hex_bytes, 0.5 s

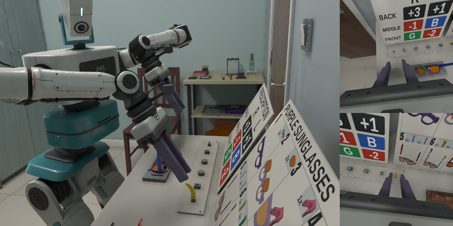R 14 351 631, 50 86 -13, -24 0 -97, 27. L 19 285 977, 49 86 -12, -23 0 -97, 40. Base. Camera 438, -2 29 96, 100 6 0

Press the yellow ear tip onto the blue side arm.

8027FCA807F980080CCA8800800800800800800B07800800800
